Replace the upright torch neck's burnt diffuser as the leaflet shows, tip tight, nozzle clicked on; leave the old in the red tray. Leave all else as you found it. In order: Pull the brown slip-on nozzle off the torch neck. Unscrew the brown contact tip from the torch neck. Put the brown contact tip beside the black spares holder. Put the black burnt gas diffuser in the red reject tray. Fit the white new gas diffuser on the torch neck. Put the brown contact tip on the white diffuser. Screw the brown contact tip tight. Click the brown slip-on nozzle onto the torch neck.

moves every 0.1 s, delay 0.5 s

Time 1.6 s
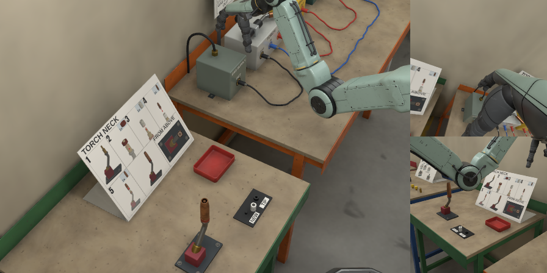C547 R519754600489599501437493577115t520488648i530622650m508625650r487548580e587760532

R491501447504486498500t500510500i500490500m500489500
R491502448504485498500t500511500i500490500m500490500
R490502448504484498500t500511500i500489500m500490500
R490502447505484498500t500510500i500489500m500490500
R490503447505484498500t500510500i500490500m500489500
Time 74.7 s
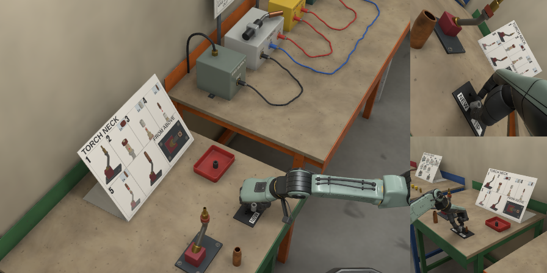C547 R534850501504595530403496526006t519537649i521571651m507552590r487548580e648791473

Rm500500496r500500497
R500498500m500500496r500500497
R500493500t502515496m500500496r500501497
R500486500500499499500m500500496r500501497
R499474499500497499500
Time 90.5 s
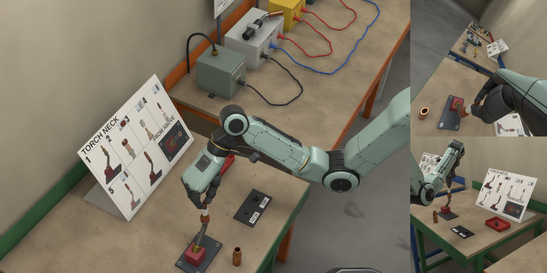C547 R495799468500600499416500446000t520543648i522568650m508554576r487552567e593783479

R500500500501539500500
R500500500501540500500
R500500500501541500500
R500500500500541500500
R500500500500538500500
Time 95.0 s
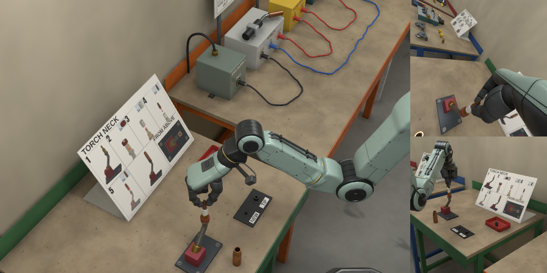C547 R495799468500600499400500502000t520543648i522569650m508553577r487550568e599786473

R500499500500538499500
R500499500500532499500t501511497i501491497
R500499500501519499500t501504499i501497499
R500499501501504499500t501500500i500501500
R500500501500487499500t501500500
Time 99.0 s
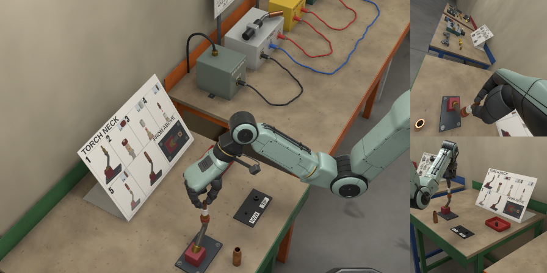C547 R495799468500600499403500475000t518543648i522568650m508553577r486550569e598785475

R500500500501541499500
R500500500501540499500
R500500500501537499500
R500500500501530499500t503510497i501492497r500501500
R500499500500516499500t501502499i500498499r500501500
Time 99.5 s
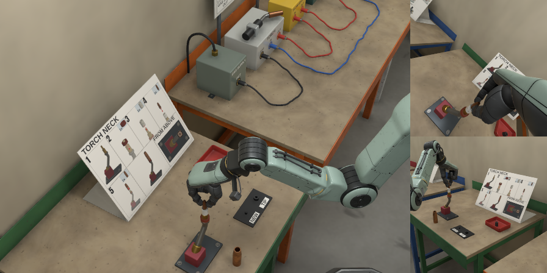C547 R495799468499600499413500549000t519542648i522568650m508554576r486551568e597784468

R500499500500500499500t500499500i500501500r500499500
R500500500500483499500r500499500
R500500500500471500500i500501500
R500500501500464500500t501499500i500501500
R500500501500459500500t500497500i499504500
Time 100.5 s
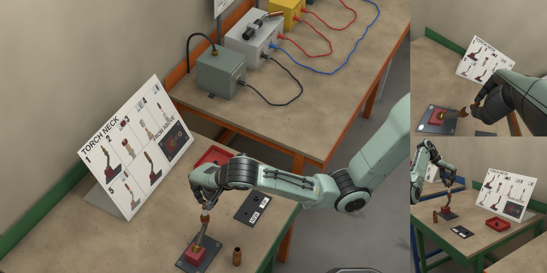C547 R495799468500600501424500565003t519540648i522570650m508554576r486551568e595784467

R499500500499460500500m500499507r500499506
R499500500499460500500m500499504
R500500500499460500500m500501504r500500503
R500500500499458500500t500503500i500497500r500500501
R500500500499456499500t500504500i500496500
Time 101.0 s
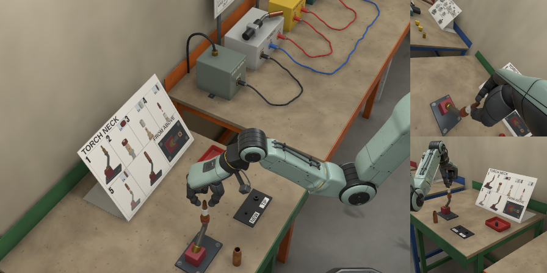C547 R495799468500600501400500495008t519537648i521575650m508553583r486549574e598785475

R500499500499457499500i500496500
R499499500499462499500t500503500i501496500
R500499500499471499500t500503500i501496500
R501499500499485500500t500503500i501495500
Rt500499500i500499500
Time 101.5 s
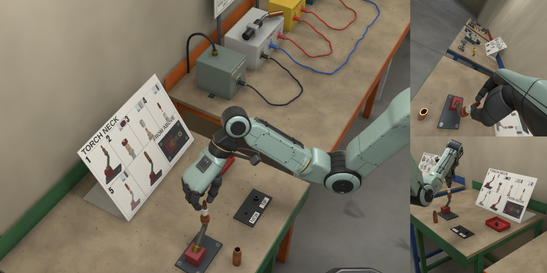C547 R495799468499600501433500426006t520538648i521574650m508552589r486549580e586779482

Rt500504499i500495498m500500499r500500499
R500500500t501510497i501489496m500500496r500500496
R500500500500505499500t501515495i502485494
R500500500500518499500m500500496r500500496
R500500501500530500500i502485495m500500496r500500497
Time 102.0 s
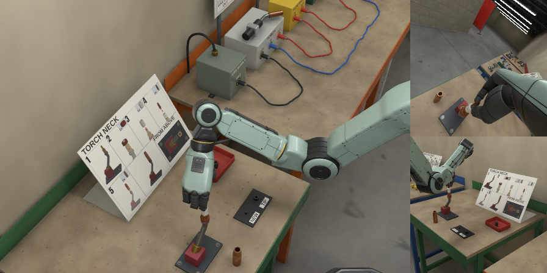C547 R495799468499600499478499403000t520541649i522570651m508552589r486549580e576773485

R500499501501538501500t502514496m500500496r500500497
R500500501501543501500m500500496r500501497
R500500501500543500500m500500496r500501497
R500500501500541500500
R500500500500540501500m500500497r500501497
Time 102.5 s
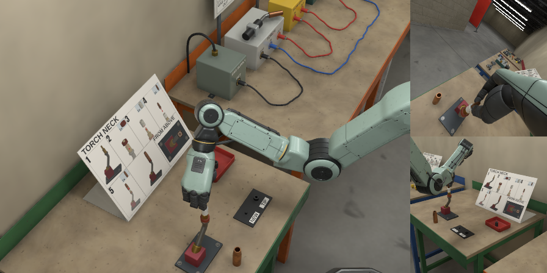C547 R495799468501600499460500408000t519543648i522568650m508552585r486549575e581776484

R501500500500539501500
R501500500501539500500i502486495m500501498r500501498
R500500500501538500500
R500500500501538500500
R501500500500539500500
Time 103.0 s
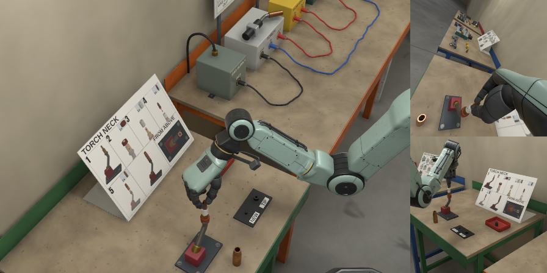C547 R495799468500600500407500464000t520542648i522568650m508553579r486550570e597785477

R500500500500540499500
R500500500501541499500
R501500500501540499500
R500500500501536499500
R500500500500527499500t501508498i501492498
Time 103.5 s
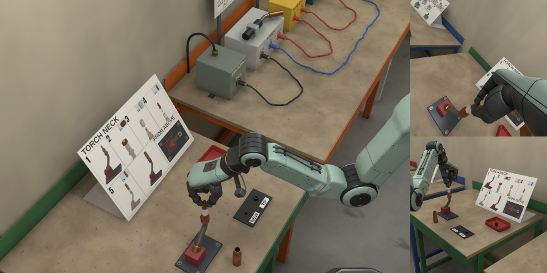C547 R495799468499600500407499537000t519543648i522568650m508554577r486551568e598785469

R500500500500513499500t500501500i500499500
R500500501500497499500t501499500i500501500
R500500501500481500500
R500501500500469500500t501500500i500501500
R500500500500462500500t500499500i500501500
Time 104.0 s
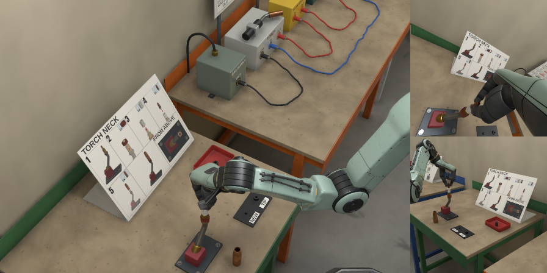C547 R495799468499600500455499589000t519542648i522568650m508554577r486551568e587779461

R500500501500459500500t500496499i499505499
R500500501500459500500t500495499i499506499m500500502r500498505
R500500500499460501500t500497500i499505500m500499508r500497507
R500500500499460501500m500499506r500498508
R500500500499461500500r500500506
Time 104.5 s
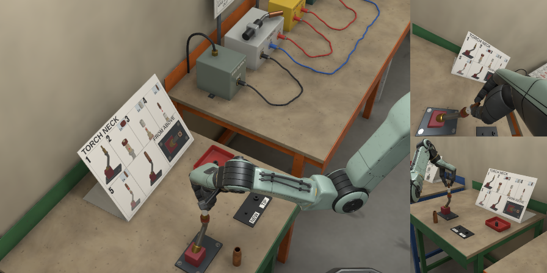C547 R495799468500600500433500574002t519540649i522570651m508554576r486551568e594783465

R500500500499461500500t500501500m500498505r500500504
R499500500499460500500
R499500500499460500500m500499504r500500501
R500500500499459500500t500501500i500498500m499502503r500500501
R500499500499458500500t500504500i500495500
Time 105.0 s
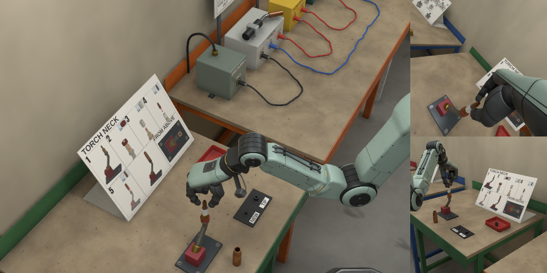C547 R495799468500600501400500507009t519536649i521576650m508553583r486548576e599786473

R500499500499456500500t500504500i501495500
R499499500499458499500t500504500i501494500
R499499500499463499500t500504500i501495500
R500499500499474499500t500504500i500499500
R501499500499488499500t500501500i500496499
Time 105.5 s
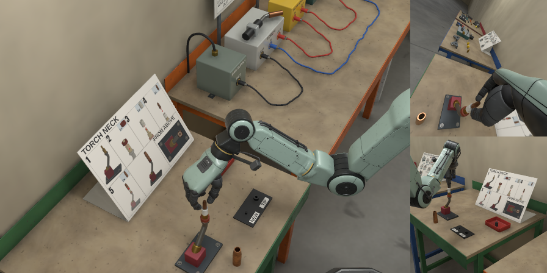C547 R495799468499600501423500436007t519537648i521575650m508552589r486548579e589781481

Rt500506498i501491497m500500498r500501498
R501500500500500500500t501512496i502485495m501500496r500500496
Rt502514495i503484494
R500499500500508500500t502514495i503483494m500500496r500500497
R500499500500521500500m500500496r500500497
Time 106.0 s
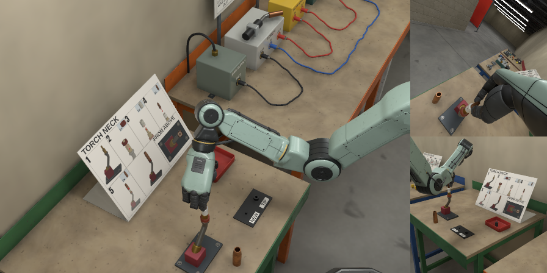C547 R494799468500600500477500403000t519542649i522570651m507553590r486548580e575773485

R501499501500532500500m500500496r500500497
R501499501500539500500i502485495m500500496r500501497
R501500501500542500500m500500496r500501497
R501500501501543501500
R501500501501542501500m500500497r500501497
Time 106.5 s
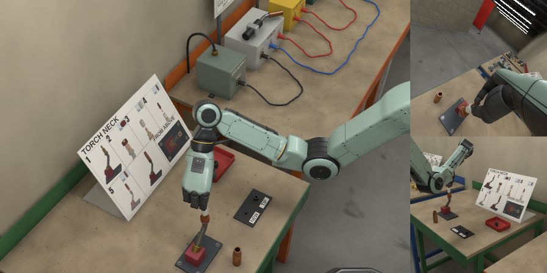C547 R494799467500600500468500405000t519543648i522568650m508553584r486549575e579775484

R501500500500540500500
R501500500500539500500m500501498r500501498
R501500500501539500500
R501499500501539500500t504515495m500501499r500501499
R501500500501539500500
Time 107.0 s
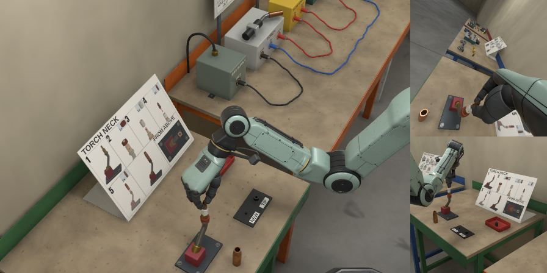C547 R495799468500600500412500453000t518543648i522568650m508553579r486549571e595784478

R501500500501539500500
R500499500501540499500
R500500500501542499500
R500500499501540499500
R500499499501536499500t503514496i502486495
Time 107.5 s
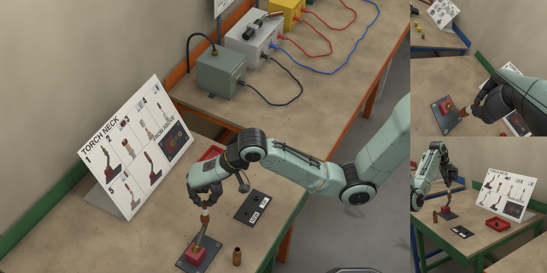C547 R495799468500600499403500526000t518543648i522568650m508554576r486551568e599786470

R500499499501524499500t502507498i501493498
R500499500501510499500t501500500i500499500
R500499500500493499500t501500500i500501500
R500500500500478499500t501500500
R500500500500468500500t501499500i500501500
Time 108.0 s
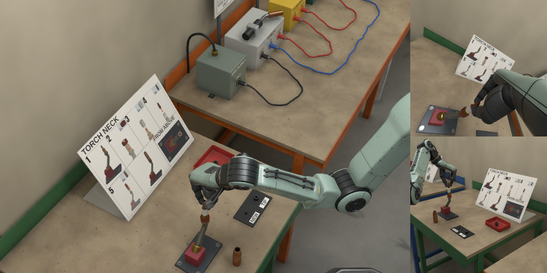C547 R495799468499600500448500585000t518542648i522567650m508554576r486551568e588780462

R500500500500462500500t500498500
R500500500500459500500t500495499i499506499m500500501r500499501
R500500500499459501500t500496500i499508499m500498505r500498506
R500500500499460501500i499506499m500496507r500497508
R500500501499461500500t501500500i500502500m500500506r500498508
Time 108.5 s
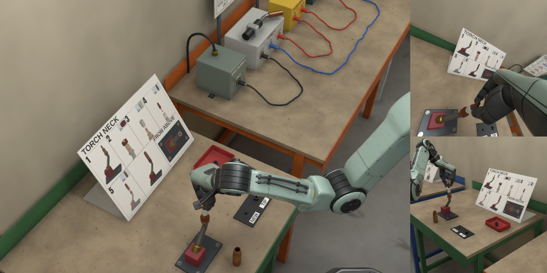C547 R495799468500600501442500581002t519540649i522569651m508554576r486551568e592782464

R499500501499461500500t501501500m500500504r500500506
R499500500499461500500m500499504
R500500500499460500500m500499504r500500502
R500500500499460500500
R500500500499459500500t500501500i500499500m499502503
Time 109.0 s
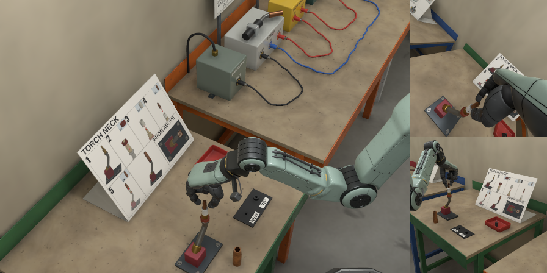C547 R495799468500600501402500518009t519535648i521576650m508551582r486548574e599786472

R500500500499458500500t500504500i500496500
R499500500499457499500m500501502
R499500500499460499500t500504500i500496500
R500499500499464499500t500503500i501496500
R501499500500476499500t500503500i501496500
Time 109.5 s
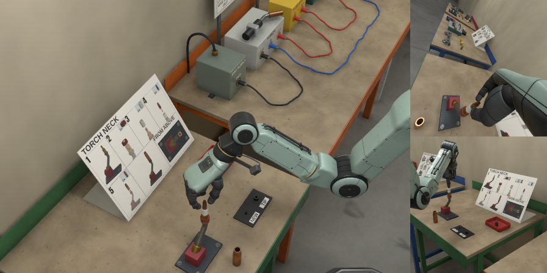C547 R495799468499600501416500446008t520537648i521576650m508551588r487548579e591782480

Rt500499500i501496500
Rt500502499i500497499m500500499
Rt501508498i501492497m500500497r500500498
Rt501514496i502487495m500499496r500500496
Rt501514496i502486495m500500496
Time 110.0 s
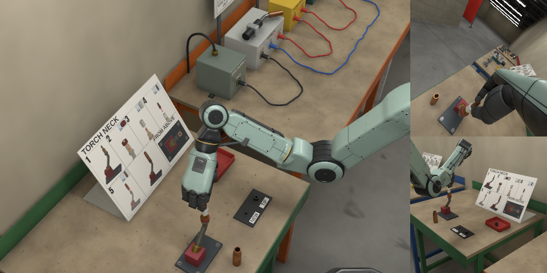C547 R495799468499600500474500404001t520541648i522571650m508553590r487548579e576773485

R500499500500504500500i502486495m500500496r500500496
R500500500500516500500m500500496r500500497
R500500500500529500500m500500496r500500497
R500500501500538500500m500500496r500501497
R500500501500542501500
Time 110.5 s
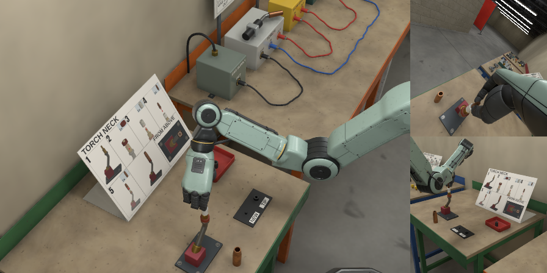C547 R495799468500600500477500403000t520543648i522569650m508552586r487548577e576773485

R500500501500542501500m500500496r500501497
R500500501500541500500
R500500500500540500500m500501497r500501498
R500500500501539501500
R500500500501539501500m500501499r500502498
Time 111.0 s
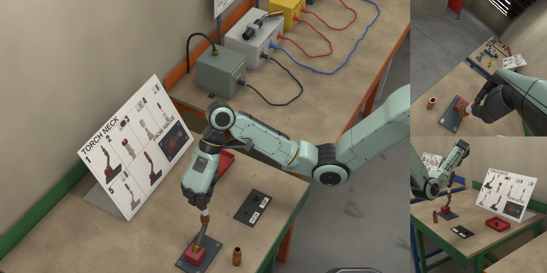C547 R495799468501600500435500424000t519543648i522568650m508553580r487549571e588781481

R500500500501539500500
R500500501500539500500
R500500501500539500500
R500500500501540500500
R500500500501541499500
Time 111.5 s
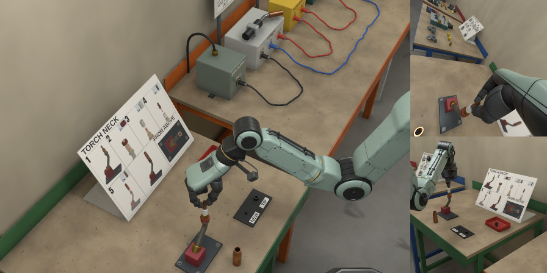C547 R495799468500600500400500492000t519543648i522568650m508554576r486550568e599786474

R500500500501540499500t503514496
R500500500501536499500
R500500501500528499500t502509498i501492498
R500500501500514499500t500501500i500499500
R500500501500499499500t500499500i500501500
